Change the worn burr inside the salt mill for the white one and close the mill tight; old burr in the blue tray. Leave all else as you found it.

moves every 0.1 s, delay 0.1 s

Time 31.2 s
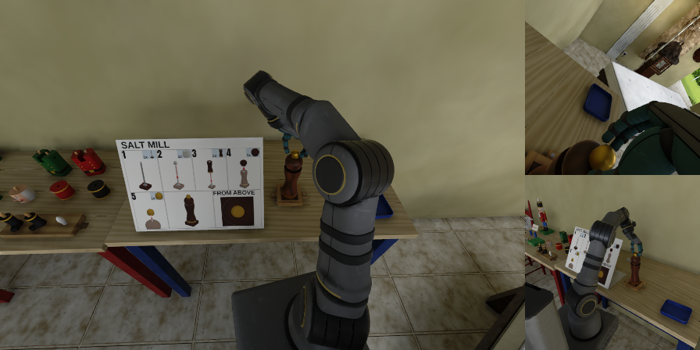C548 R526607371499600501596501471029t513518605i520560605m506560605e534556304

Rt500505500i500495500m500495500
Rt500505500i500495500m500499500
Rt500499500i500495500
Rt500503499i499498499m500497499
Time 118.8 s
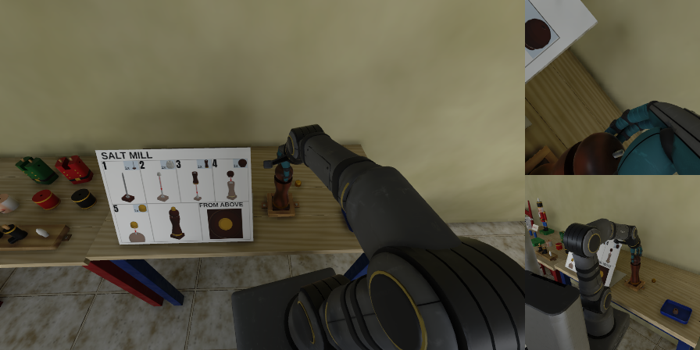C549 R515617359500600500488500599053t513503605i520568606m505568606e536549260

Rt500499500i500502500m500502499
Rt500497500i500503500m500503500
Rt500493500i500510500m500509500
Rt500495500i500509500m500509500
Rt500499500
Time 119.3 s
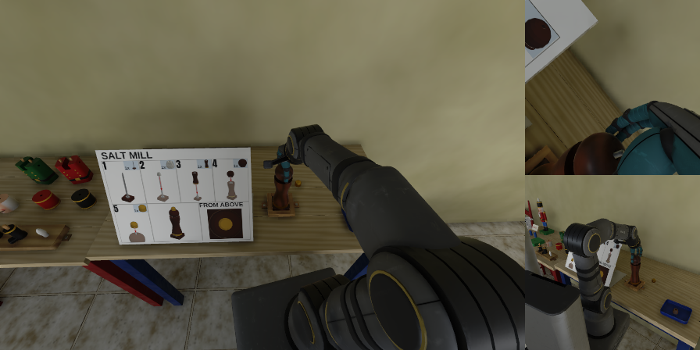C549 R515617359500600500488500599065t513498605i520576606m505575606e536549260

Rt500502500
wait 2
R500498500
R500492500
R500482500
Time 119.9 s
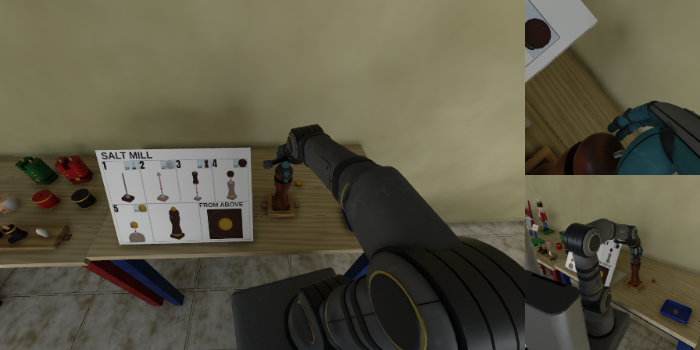C549 R515616359500600500488500599067t513499605i520579606m505579605e536549259

R501468501
R501458502t500501500i500499500m500499500
R504457505500499500500t500504500m500498500
R507465509500497500500t500501500
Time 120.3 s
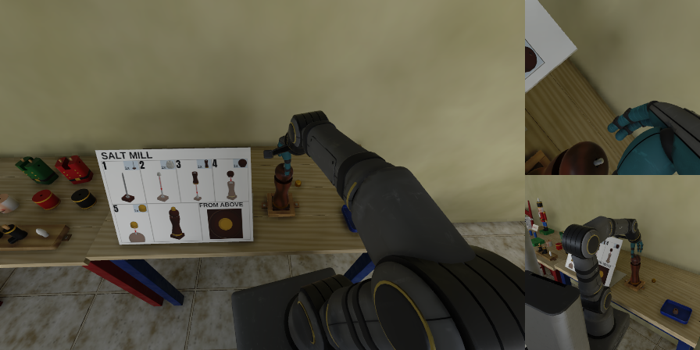C549 R515607359500600500488500599066t513500605i520579606m505579605e536549258

R513481517500495500500i500501500m500499500
R518498524500492500500t500505500i500498500m500497500
R526514534500489500500t500501500i500499500m500498500
R531527541500487500500t500506500i500494500m500495500
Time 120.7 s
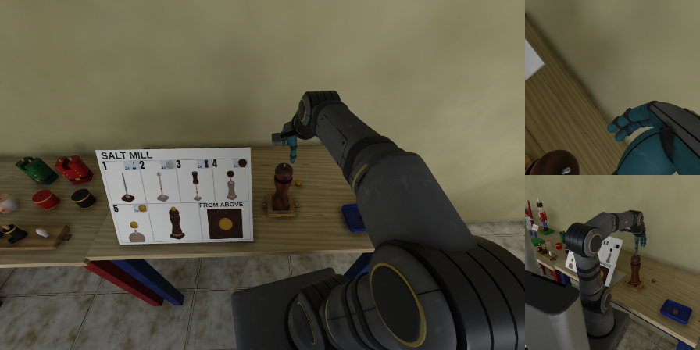C549 R519601364500600500482500598061t513503605i520578606m505576605e536549261

R534537544500485500500t500503500i500490500m500495500
R533545543500484500500t500506500i500490500m500495500
R529553536501483500500t500503500i500497500m500495500
R524560529501483500500t500503500i500497500m500495500
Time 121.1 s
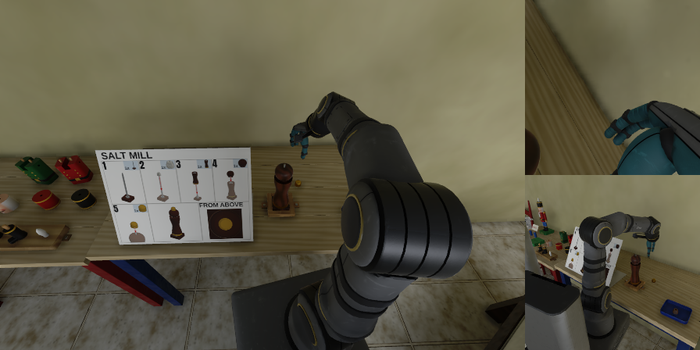C549 R528612377500600499466501594049t513508605i520568606m505571605e533549275

R516566519501483500500t500503500m500496500
R510569512501483500500t500503500
R504569505501484500500t500501500
R502565502501485500500t500507499i500496499m500496499
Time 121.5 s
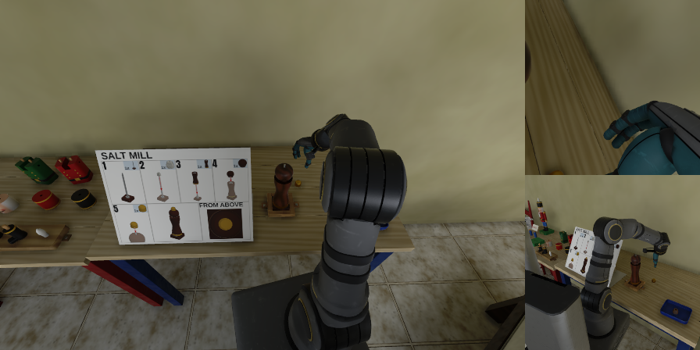C549 R533632383500600499450501586043t513511605i520566606m505566605e530553292

R501554500501488500500t500501500i500499500m500499500
R501541500501491500500t499501500
R500525500i500502500
Rm500501500
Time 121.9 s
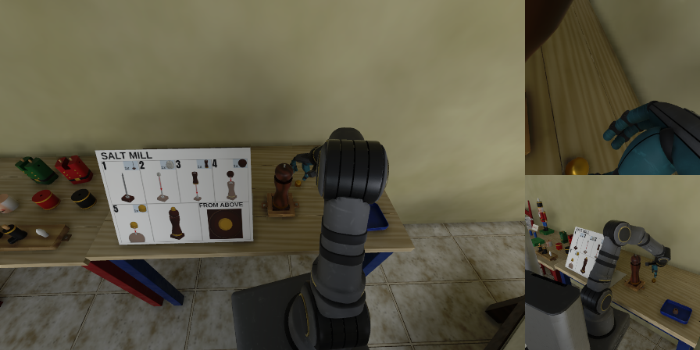C549 R534649383500600500439500579039t513513605i520565606m505565605e531558302

hold
hold
hold
R501507500i500499500
R500515499t500502500i500498500m500498500
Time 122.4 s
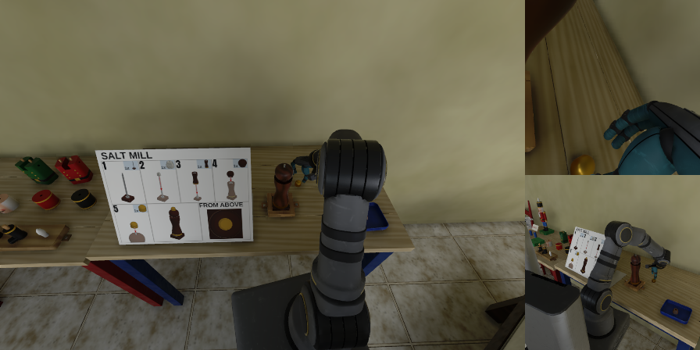C549 R534651383500600500438500579040t512513605i520566605m505566605e532559304

R500522499t501505500
R500523499t500501500
R500518500
Rt500499500
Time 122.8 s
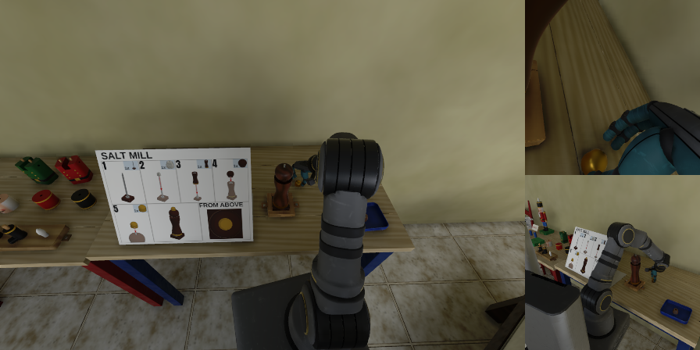C549 R534657383500600500438500579036t513516605i520564605m505564605e533561307

hold
Rt500503500i500497500m500497500
Rt500505500i500495500m500495500
Rt500505500i500495500m500495500
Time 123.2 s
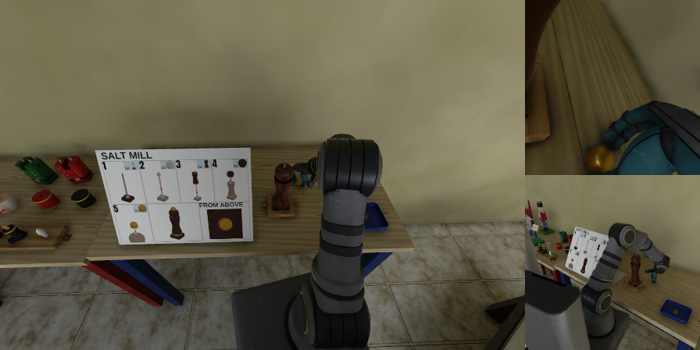C549 R534659383500600500438500579033t513516605i520562605m505562605e533562308

Rt500505500i500495500m500495500
Rt500505500i500495500m500495500
Rt500505500i500495500m500495500
Rt500505500i500495500m500495500
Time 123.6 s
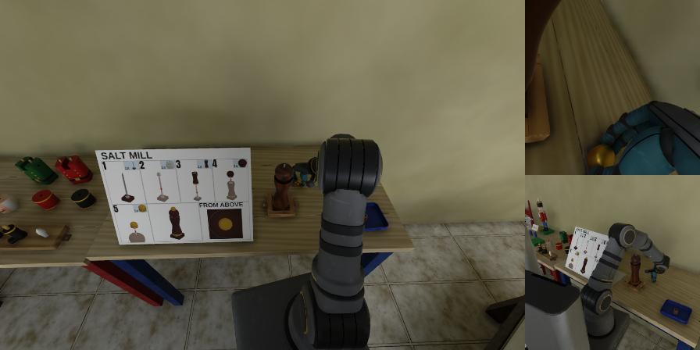C549 R534659383500600500438500579021t513522605i520556606m505555606e533562308

Rt500503499i500499499m500499499
Rt501508498i499497499m500497499
Rt501513496i499495498m500495497
Rt501514495i499493498m500494497
Rt501514496i499492498m500493497
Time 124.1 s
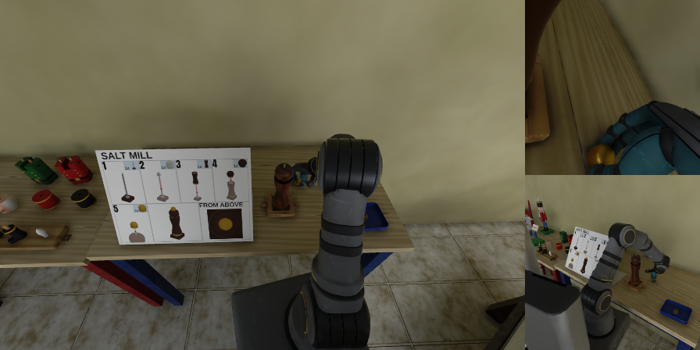C549 R534659383500600500438500579019t513524605i520555605m505555605e533562308

hold
hold
hold
hold
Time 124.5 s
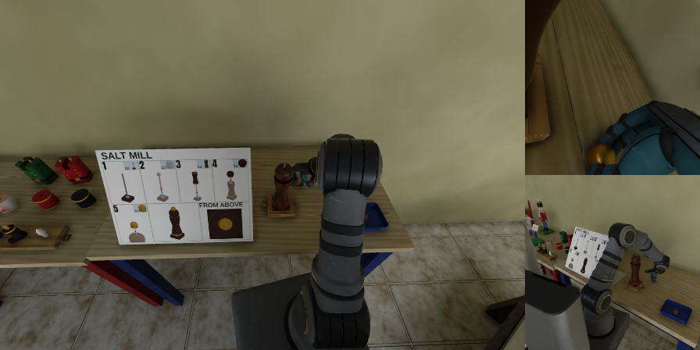C549 R534659383500600500438500579018t513524604i520555605m505554605e533562308

R500499499
hold
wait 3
R500493500499496500500
R500485500499492500500
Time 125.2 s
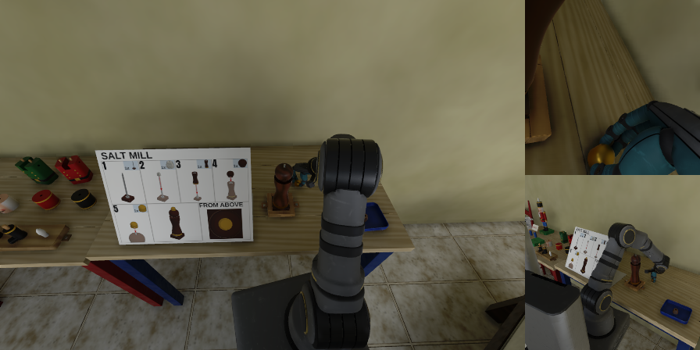C549 R534659383500600500438500579018t513524604i520555605m505554605e533562308

R500472501500486500500
R500461501500481500500
R500453501500477500500
R501449500500475500500
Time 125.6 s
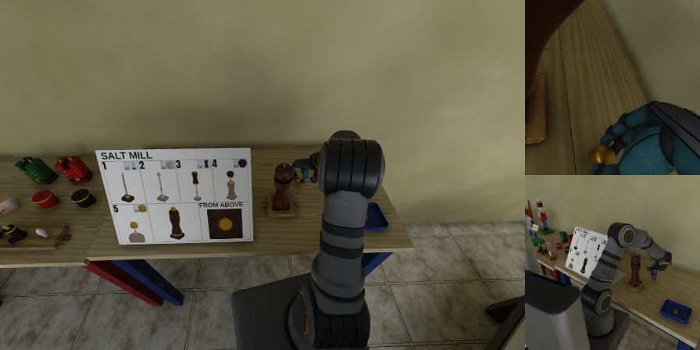C549 R533652383500600500429500571018t513524604i520555605m505554605e533561306

R501448499499474500500
R501447499499473500500
R501446500499473500500
R501447500500473500500
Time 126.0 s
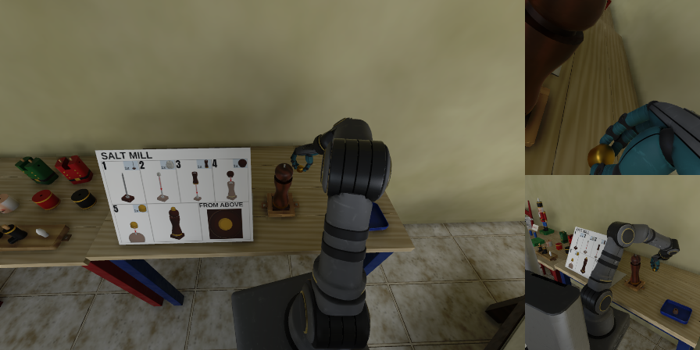C549 R533637383500600500413500549018t513524604i520555605m505554605e534560305

R500448499500473500500
R498450497500473500500
R495454494499473500500
R492457490499473500500
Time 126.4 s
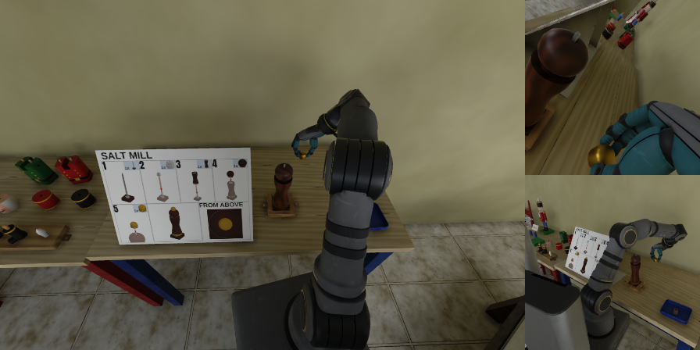C549 R533620383501600500402500522018t513524604i520555605m505554605e536561307

R489463485499473500500
R486467481500473501500
R481474475500473501500
R477479470500473501500
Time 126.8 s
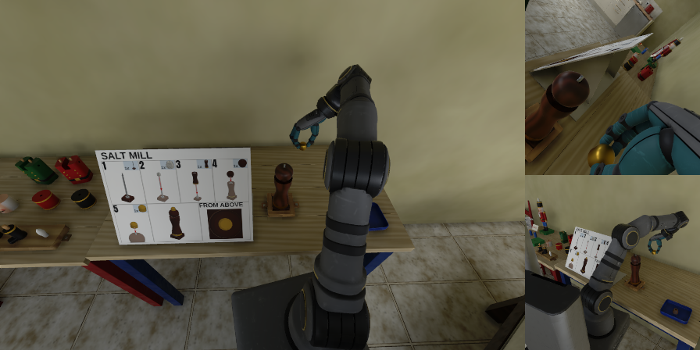C549 R531608379501600500400501493018t513524604i520555605m505554605e536562308

R473484465500473500500
R471487462499473500500
R472493463499475500500
R475498467499479500500
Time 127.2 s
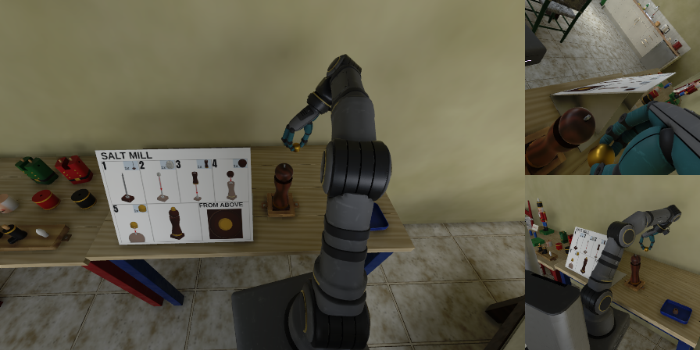C549 R523602369500600501407500464018t513524604i520555605m505554605e534559304

R482506476499484500500
R488511484500490500500
R494511492
R497507497500498500500
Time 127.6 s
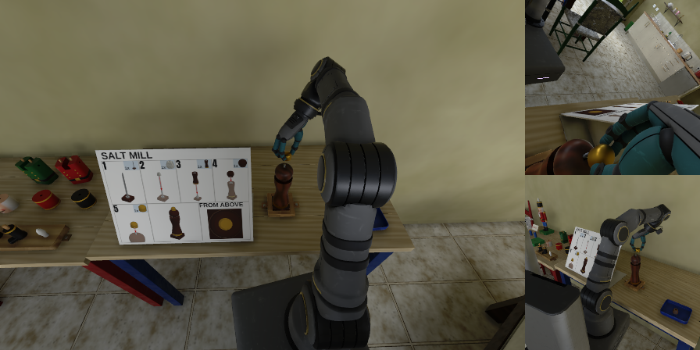C549 R516603360500600500416500446018t513524604i520555605m505554605e531556298

hold
hold
hold
R501500500
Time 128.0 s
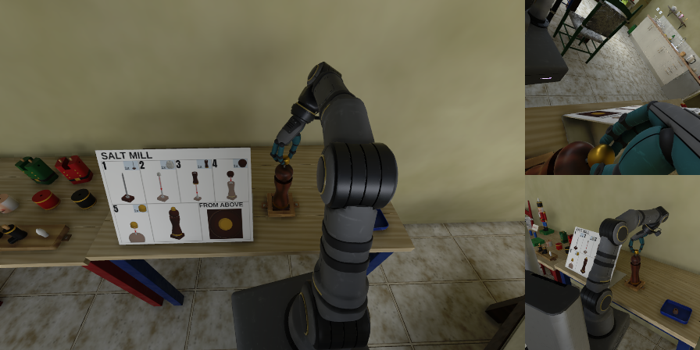C549 R516605359500600500416500445018t513524604i520555605m505554605e531556298

R501501499
R500503498
R500505498
R500506499m500494499
R500507500
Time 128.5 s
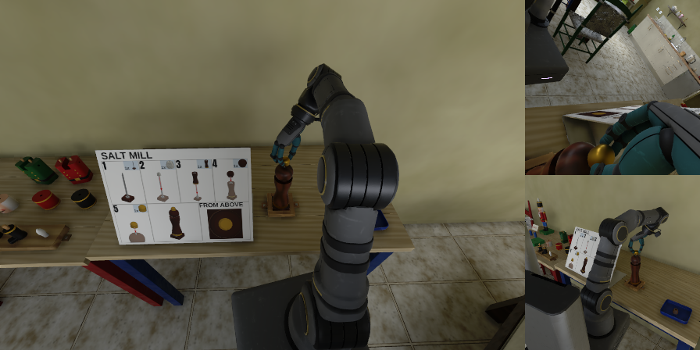C549 R516606359500600500416500445018t513524604i520555605m505554605e531555298

R500507500
R500508500
R501507500
R501505500
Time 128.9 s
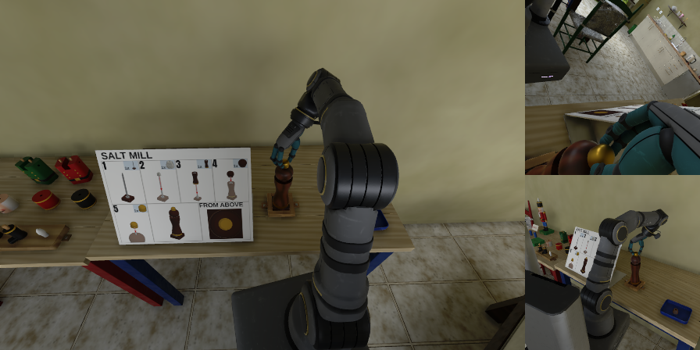C549 R515608358500600500416500445018t513524604i520555605m505554606e531555298

R500500500
R501499501
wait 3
R500500500
hold
R500500500500508500500
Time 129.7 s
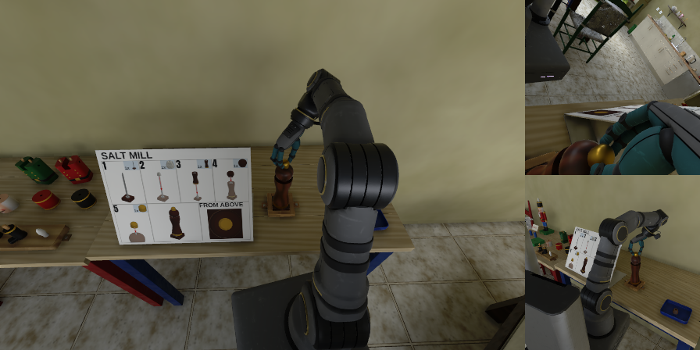C549 R515608358500600500416500445018t513524604i520555605m505554606e531555298

R501500500500519500500
R501500500500537500500
R500500500500553500500
R500500500500565500500
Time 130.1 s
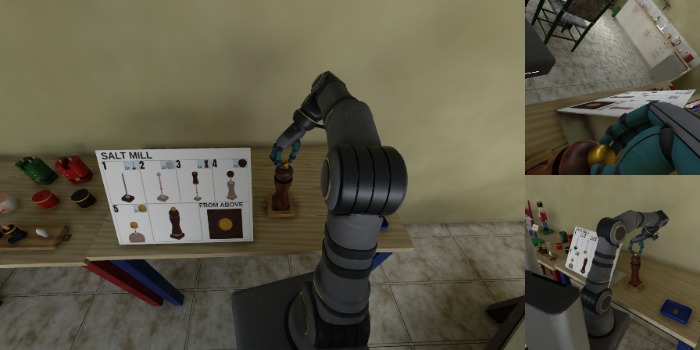C549 R515608358501600500406500465018t512524604i520555605m505554606e532554295

R500500500500571500500
R500500500500574500500
R500501500500574501500
R500501500501575500500
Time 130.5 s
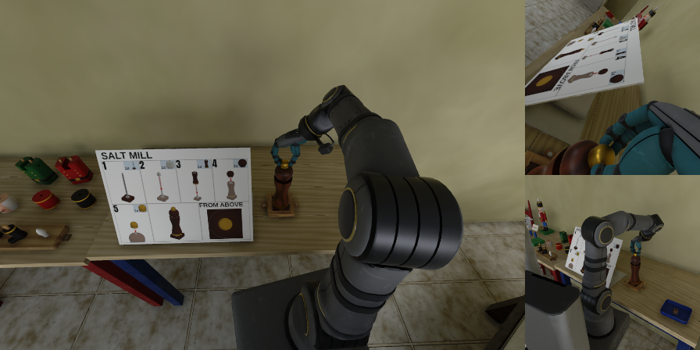C549 R515608358501600499408501538018t512524604i520555605m505554606e532549278

R499501500501574500500
R499500501501574500500
R499500501501572500500
R499500501501572500500
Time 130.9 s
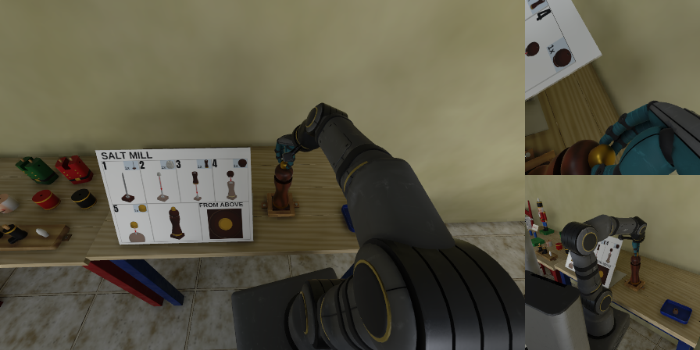C549 R515608358500600499463501593018t512524604i520554605m505554606e532549260

R499500501501572499500e462504495
R499501501501574499500
R500501502500575498500
R500502502500573498500t504513496m500493497
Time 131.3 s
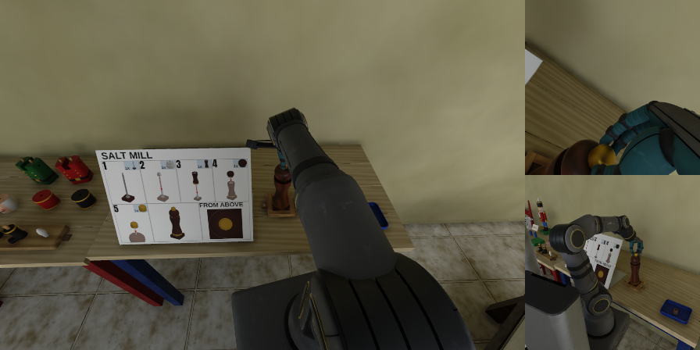C549 R515608358499600499538501592018t512524604i520554605m505554606e522550256

R501501502500569498500
R501500502501567499500e552500583
R501499502501568499500
R501500502501568499500
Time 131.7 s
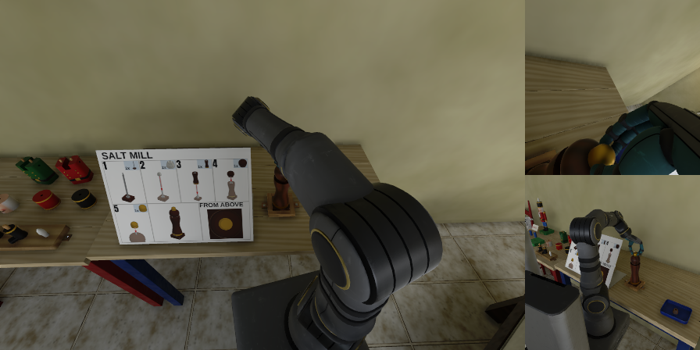C549 R515608358499600499591501542018t513523604i520554605m505553605e525549272

R502501502500561498500
R501501501499548498500t501509498i499495499m500496499
R501500501499530498500t500502500i500499500m500499500
R501500501499516499500t500499500i500501500m500501500e495506512
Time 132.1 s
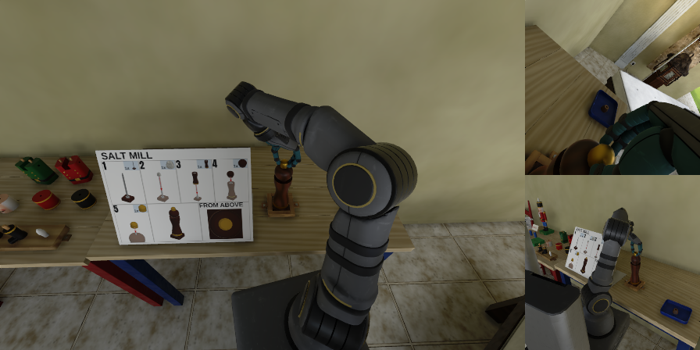C549 R515608358500600501598501481019t513523604i520555605m505554605e536555296

R501500501499506500500t500499500i500501500m500501500
R500500500499498500500t501498500i500502500m500502500
R500500500499486500500t501498500i500503500m500502500
R500500500499472500500t501495500i500506500m500507500
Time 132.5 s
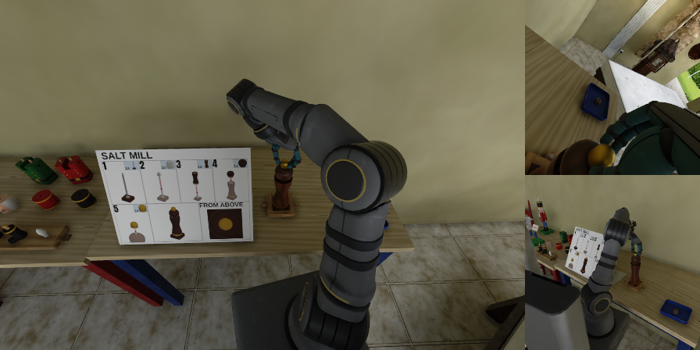C549 R515608358500600501597500474023t513521605i520557605m505556605e534556299

R500500500500454501500t500496500m500507500
R500499500500439501500i500503500
R500500500500430500500m500501500
R501500500500426499500
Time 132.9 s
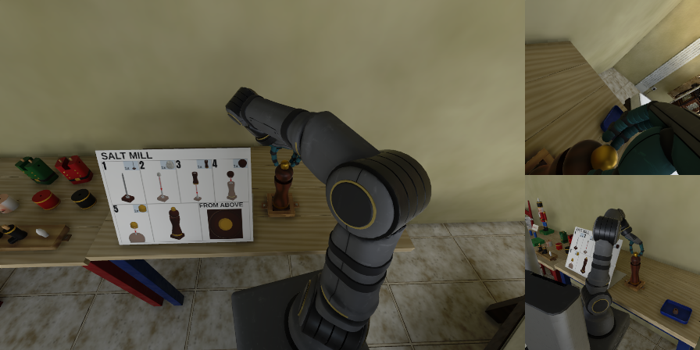C549 R515608358498600500598502522033t513517605i520562606m505563605e533551287

R501500500501425499500
R502498501501425500500
R502496501502424501500
R502496502502425501500
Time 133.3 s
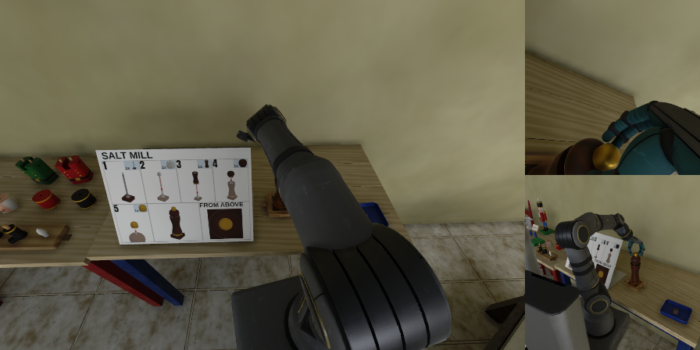C549 R515609358500600498552502585033t513517605i520562606m505563605e521549262

R502497502502426501500
R501499502502427501500
R501500502501426501500
R500500502500425501500
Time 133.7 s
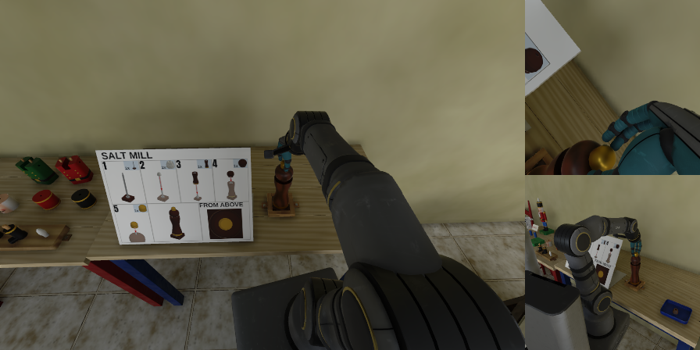C549 R515608358501600499476501597033t513517605i520562606m505563605e529549256

R500500503500424501500
R499500503500424502500
R499500502500424502500
R499499502500424502500
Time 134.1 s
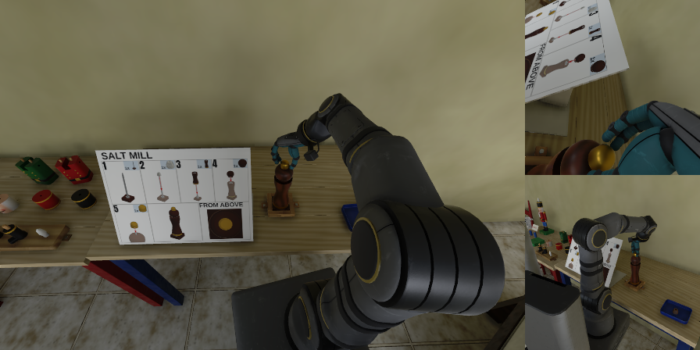C549 R515609358502600500414502551033t513517605i520562606m505563605e534548269

R499499501499423502500
R500500501499426501500
R500501500498436501500
R500501500498450501500t500504500i500496500m500496500
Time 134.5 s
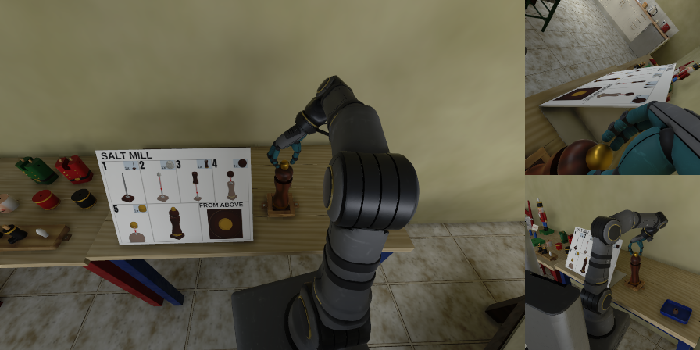C549 R515608358501600501404501473033t513517605i520562606m505563605e531552289

R500500500498468501500t500505500i500494500m500495500
R500500500499482500500t499505500i500494500m500494500
Rt499505500i500494500m500494500
Rt500504500i500494500m500494500
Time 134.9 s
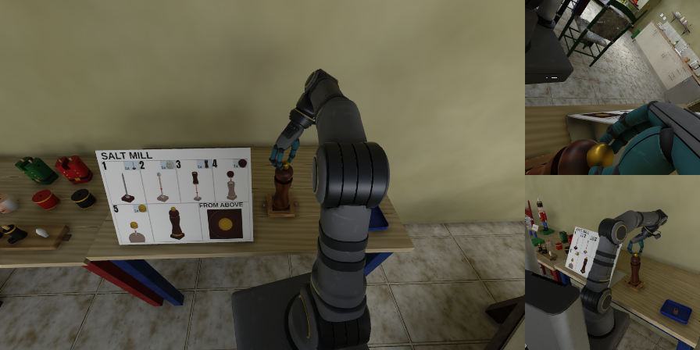C549 R515608358500600500420500440023t513521605i520557606m505557606e529556299

Rt500499500i500499500m500494500
Rt500502499i499497499m500499499
Rt500508498i499495498m500498498
Rt501514497i499493498m500496498
hold
R501499500500503500500t501513497i499493498m500495498
R501500500500513500500i498492498
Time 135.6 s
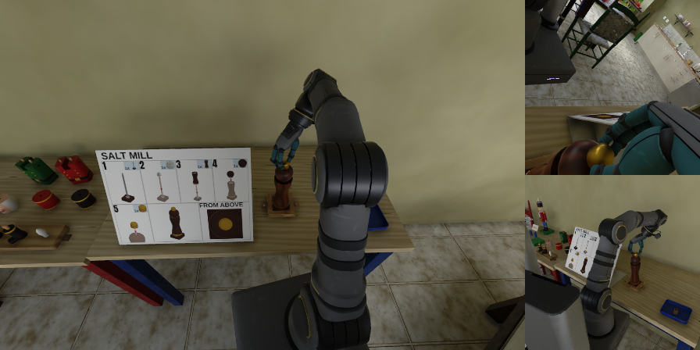C549 R515608358500600500420500440018t513523605i521555606m506553605e529556299

R501500500500526500500
R501500500500544500500
R500499501500559500500t502513496m499494498
R500499501500570500500
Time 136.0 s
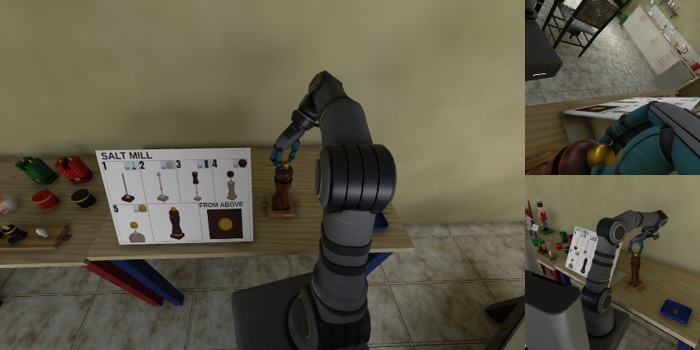C549 R515609358501600500409500458018t512523605i520554606m506553605e530554295

R500499500501574500500t503514496
R501500500501575501500
R501500500501576500500
R501500500501576501500
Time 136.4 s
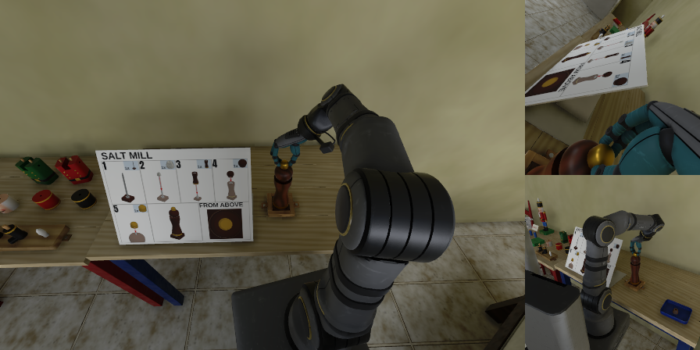C549 R515608358501600500405501532018t512523604i520554606m505553605e533549277

R500499500501576500500
R500499501501574500500
R499499501501573500500e473505472
R499500502501572500500
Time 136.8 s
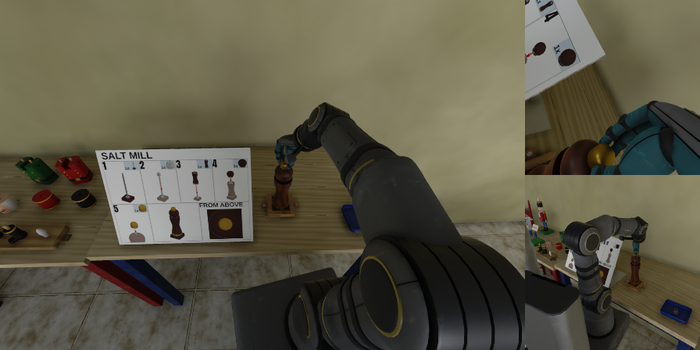C549 R515609358500600498458501591018t511523604i520554606m505553605e533549259

R499500502501572499500
R500500502501573498500
R500500502500575498500
R500500502500576498500
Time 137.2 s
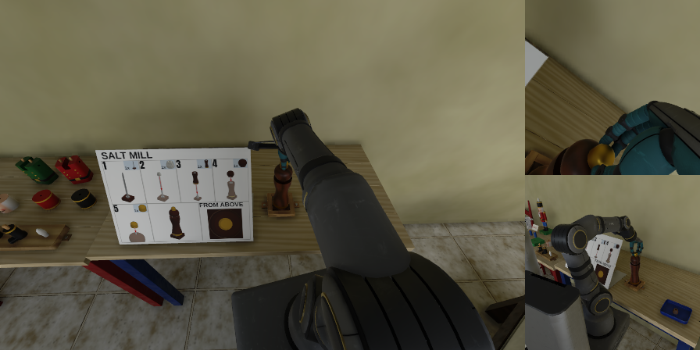C549 R515608358499600499542502591018t511523604i520554606m505553605e522550259

R500500502501577499500
R501499502501577499500
R502499503501575499500
R502499503500566498500
